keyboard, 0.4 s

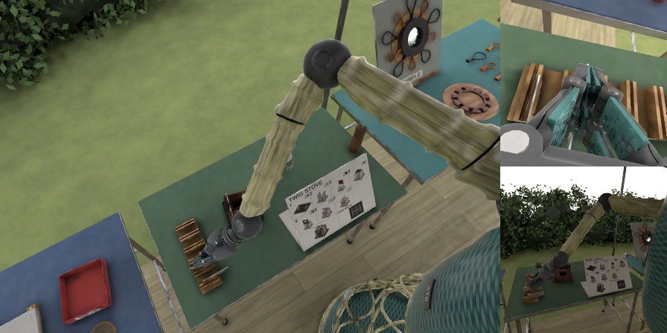R -226 977 248, -69 67 -29, -39 0 92, 1. Base. Camera 1042, -6 85 53, 100 7 0

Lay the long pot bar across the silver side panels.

> d18 r62 w30 e1 x1
